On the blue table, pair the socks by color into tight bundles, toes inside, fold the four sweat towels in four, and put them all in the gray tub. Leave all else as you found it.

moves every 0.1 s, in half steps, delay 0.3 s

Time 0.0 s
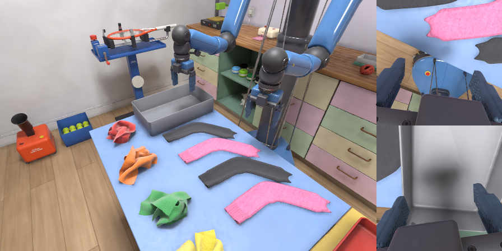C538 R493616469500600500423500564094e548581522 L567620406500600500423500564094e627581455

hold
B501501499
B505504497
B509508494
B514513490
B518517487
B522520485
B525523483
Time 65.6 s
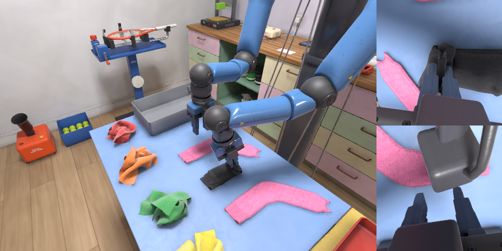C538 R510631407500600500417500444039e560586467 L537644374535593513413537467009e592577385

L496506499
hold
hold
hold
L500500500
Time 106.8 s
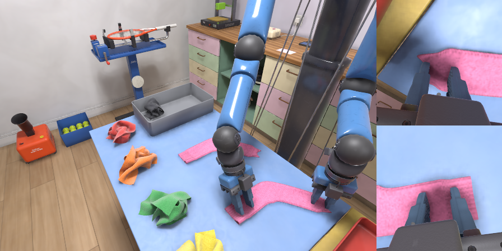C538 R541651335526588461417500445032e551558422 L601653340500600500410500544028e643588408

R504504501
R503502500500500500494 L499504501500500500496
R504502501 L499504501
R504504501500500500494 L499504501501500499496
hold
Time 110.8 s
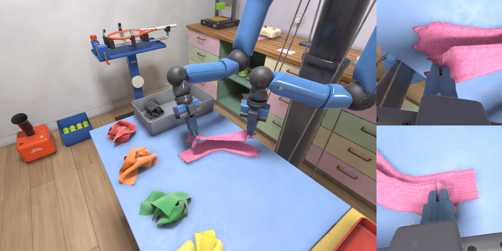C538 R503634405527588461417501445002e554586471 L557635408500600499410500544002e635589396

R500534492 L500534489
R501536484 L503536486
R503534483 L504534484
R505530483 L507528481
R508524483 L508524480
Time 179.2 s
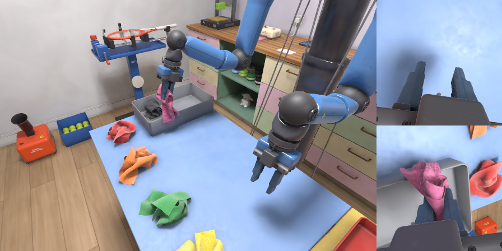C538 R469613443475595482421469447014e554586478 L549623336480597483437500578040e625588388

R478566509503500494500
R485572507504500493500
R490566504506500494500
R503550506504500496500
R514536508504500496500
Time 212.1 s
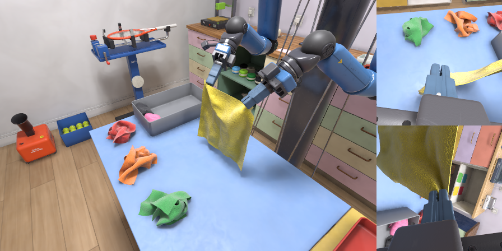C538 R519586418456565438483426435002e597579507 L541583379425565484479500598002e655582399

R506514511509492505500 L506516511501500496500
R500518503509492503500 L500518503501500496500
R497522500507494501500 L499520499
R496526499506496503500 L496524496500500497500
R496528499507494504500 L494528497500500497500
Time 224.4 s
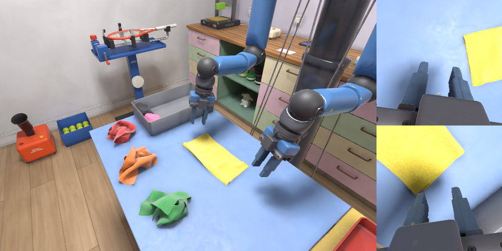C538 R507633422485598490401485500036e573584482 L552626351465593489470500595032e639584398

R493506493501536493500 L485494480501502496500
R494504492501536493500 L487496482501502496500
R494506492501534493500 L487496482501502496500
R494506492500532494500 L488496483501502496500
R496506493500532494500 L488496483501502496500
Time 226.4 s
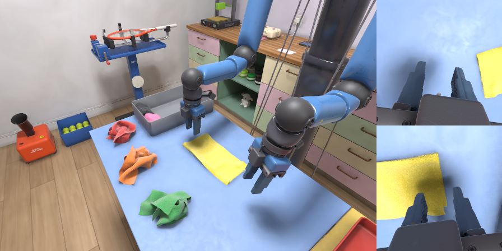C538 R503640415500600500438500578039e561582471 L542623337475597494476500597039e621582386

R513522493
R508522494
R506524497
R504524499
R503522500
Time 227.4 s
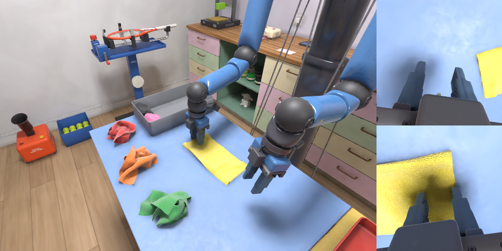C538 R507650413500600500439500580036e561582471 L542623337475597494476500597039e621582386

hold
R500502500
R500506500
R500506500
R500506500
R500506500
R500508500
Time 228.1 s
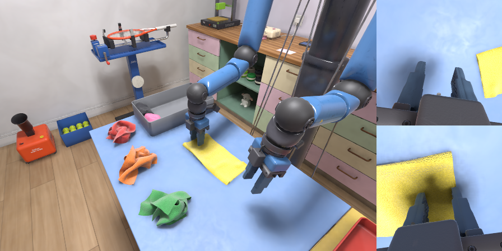C538 R507652413500600500439500580036e561582470 L542623337475597494476500597039e621582386

R500508500
R501508501
hold
R501508501499500499495
hold
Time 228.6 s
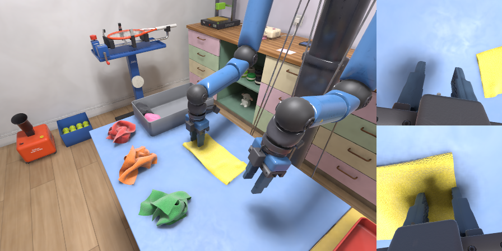C538 R507653413500600500440500580036e561582470 L542623337474596494476500597039e621582386

R501508501501502499490
hold
R501508501499500499490
R501508501499500499494
R501508501500500500490
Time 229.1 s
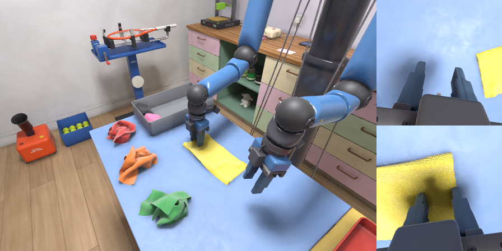C538 R507653413500600501440499580026e561582470 L542623337474596494476500597039e621582386

hold
R503508500500500497494
hold
R501510501500500500496
hold
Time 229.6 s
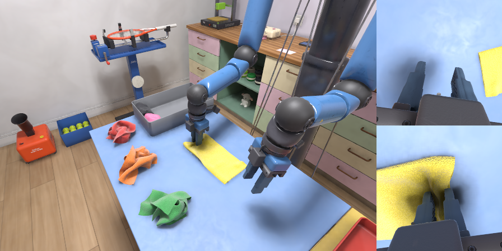C538 R507653413500600500440500580011e561582470 L542623337474596494476500597039e621582386

hold
hold
R501508501
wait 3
R503488497494502497500
R506474494490504496500
R507460490489506495495
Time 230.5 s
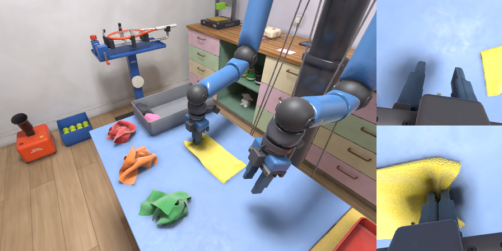C538 R507653413499600500440500580006e561582470 L542623337474596494476500597039e621582386

R508448489486508495500
R507444490483508495500
R507446490483508495500
R505446489484512496500
R503446489486518497500
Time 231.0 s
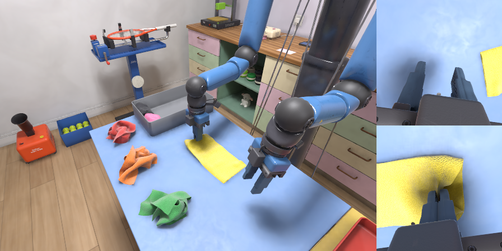C538 R508643411503599489445511583004e563583474 L542623337475597494476500597039e621582386

R501448487486522497500
R500446486484524499500
R500446486483524500500
R500446486483524500500
R497446486483526500500
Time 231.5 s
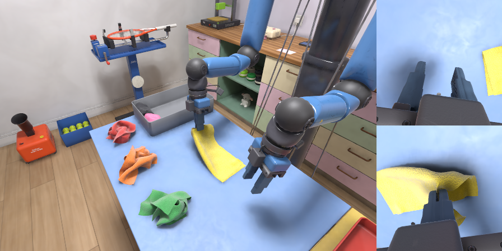C538 R509626407502596472461526588002e566583477 L542623337475597494476500597039e621582386

R497446486482528499500
R496450487482528499500
R494452492482526499500
R496454493483524500500
R496458496484524502500
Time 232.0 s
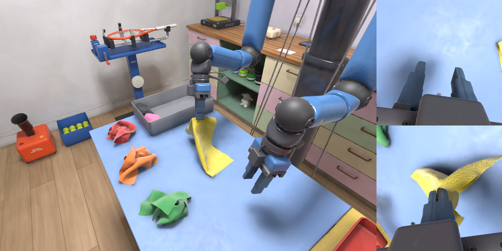C538 R508611403493590457484542589002e569584479 L542623337475597494476500597039e621582386

R492460500484526502500
R489460506484528502500
R487460510486528500500
R485460513486528500500
R482462519484528502500
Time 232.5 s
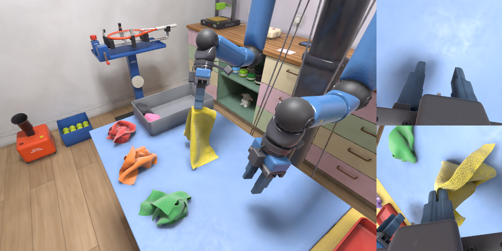C538 R506599403480582447505555583002e572584482 L542623337475597494476500597039e621582386

R481462520484528502500
R479462522484530502500
R478464526484530502500
R478466526484528502500
R478466526487526502500
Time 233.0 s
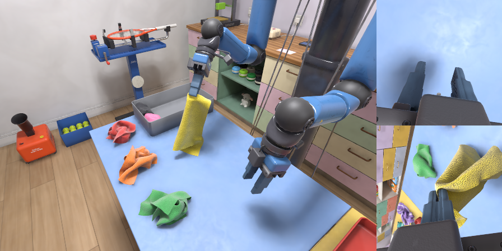C538 R502589407466575443524565572002e576584485 L542623337475597494476500597039e621582386

R479470524487524502500
R479472524487522502500
R482474522490520502500
R483476520490520502500
R488480516492518500500
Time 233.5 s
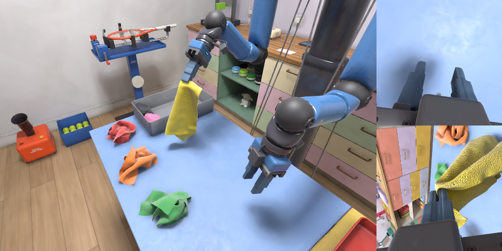C538 R495579415450566444540575552002e579584488 L542623337475597494476500597039e621582386

R490484513493514502500
R494490506
hold
hold
R500500500
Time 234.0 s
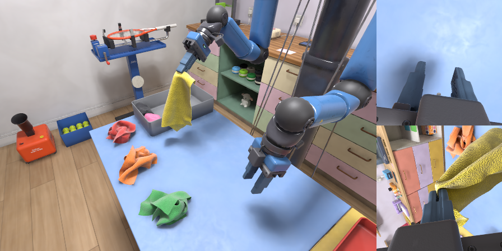C538 R492575419442562447546579541002e579584488 L542623337475597494476500597039e621582386

hold
hold
hold
hold
hold
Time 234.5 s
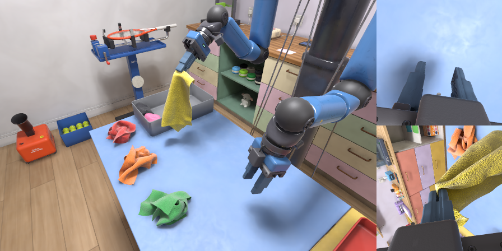C538 R492574419441562447546579541002e579584488 L542623337475597494476500597039e621582386

hold
hold
hold
hold
hold
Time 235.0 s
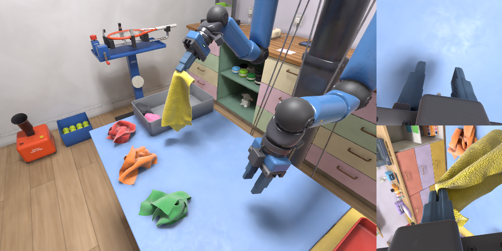C538 R492574419441562447546579541002e579584488 L542623337475597494476500597039e621582386

hold
hold
hold
hold
hold
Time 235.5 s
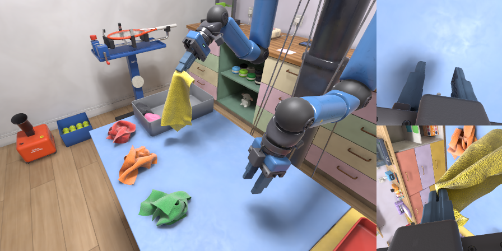C538 R492574419441562447546579541002e579584488 L542623337475597494476500597039e621582386

hold
hold
hold
hold
hold
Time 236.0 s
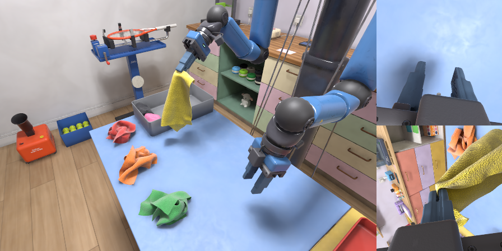C538 R492574419441562447546579541002e579584488 L542623337475597494476500597039e621582386

hold
hold
R501500499 L500494503499506501500
R503498497 L500490506496512504503
R504498496 L500488506493516507500
R506498494 L501488504492518509500
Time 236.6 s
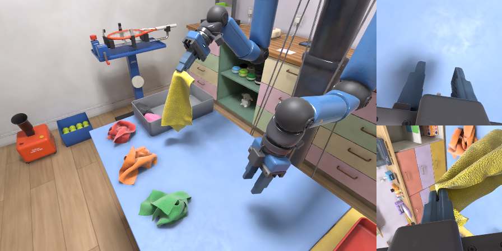C538 R492574419441562447546579541002e579584488 L542623337474596494476500597039e621582386

R507498493499500499500 L501488504492518509500
R505498491 L500486506492520509500
R504498493 L499484504490522510500
R504498493 L500486506492522511500
R507496493 L502484507490524513500
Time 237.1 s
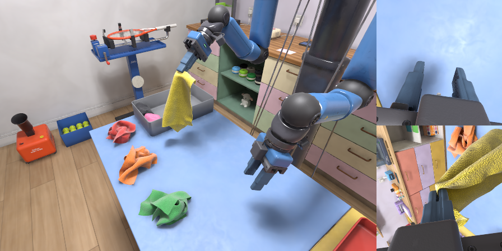C538 R493574417442562447546579541002e579584488 L542620339466594492492506600042e626583389

R508496491 L502482507489526512503
R508498491 L502482507489526512500
R505498491 L500482506488526513504
R505498491 L500482508488526513500
R507498490 L500482508490526513500
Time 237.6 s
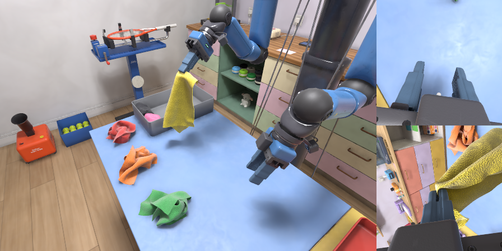C538 R495574414442562447546579541002e578584488 L542615341453588493517517597045e631584392

R507498490 L500482508490528513500
R507496490 L500480508488528513500
R508496491 L500480508488526513500
R508498491 L500480508488526513503
R507498490 L499482510489528512500
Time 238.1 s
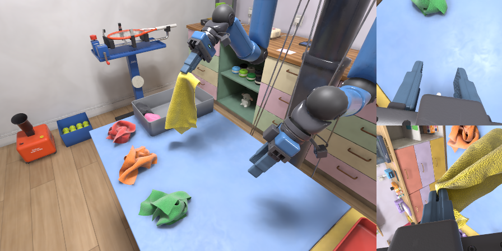C538 R497573412442562447546579541002e577584487 L542610343441581497538531587046e635584395

R507498490 L499482510490526513500
R507498490 L499480510490524513500
R507498490 L500482511489524512500
R508498491 L500482511489524514500
R508498491 L499482513490522519500
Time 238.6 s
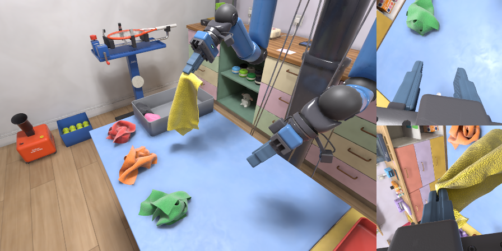C538 R499573409442562447546579541002e577584487 L542605346432573505554546571049e636584397

R507498490 L499480516492520520500
R508498489 L497480517489520520500
R508498489499502501500 L496480518489520520500
R508498489 L496478521491522521500
R510498487 L496478524489522523500
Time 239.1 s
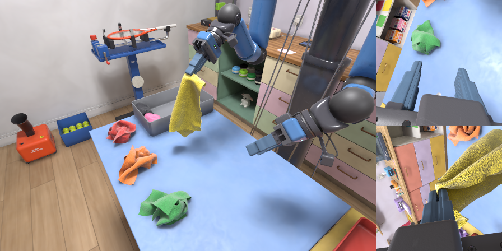C538 R501572406442562447546579541002e576584486 L541599349422562513558562553049e639584399

R510498487 L496478524489522523500
R508498489499502501500 L495478526489522523500
R510498487 L493478527489522523500
R511498488499502501500 L495476528489522523500
R511498488 L495476528491524521500
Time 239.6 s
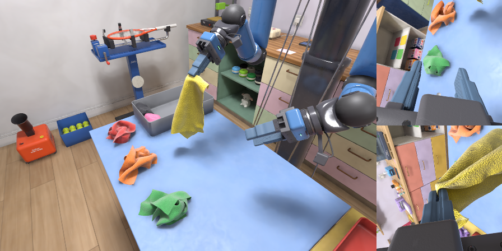C538 R503572403441561447546579540002e576584485 L540594355415548523553577536049e640584401

R508498489 L495478528489522520500
R508498489499502501500 L493478527489522520500
R508498489 L493480527491522521500
R510498487499502501500 L495480526491520521500
R508498489 L495480526490518519500
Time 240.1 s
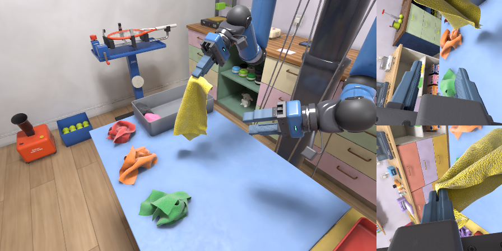C538 R506571400439560448546580539002e575584485 L539588363413533538541590516049e640584401

R508498489499500501500 L495480526492518517500
R507498490499502501500 L495482523492518517500
R505498491 L496484521493516516500
R507498493 L496484518493514513500
R507498493499500501500 L497486517493512513500
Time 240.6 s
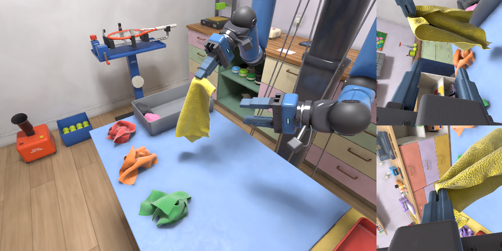C538 R508571396437558448545581537002e575584484 L537582371417520552524597500049e638584398

R506498494 L497488514495512511500
R504498496 L497490511496510510500
L499494507
hold
hold
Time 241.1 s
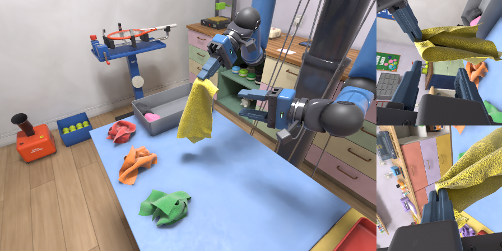C538 R510571394437558448545582536002e574584483 L536578375422515560513599493049e636584396

hold
hold
hold
hold
hold
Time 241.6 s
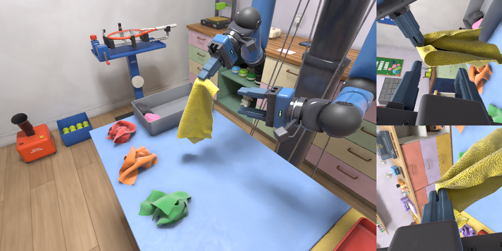C538 R510571394437558448545582536002e574584483 L536578375422514561511599492049e636584396

hold
hold
hold
hold
hold
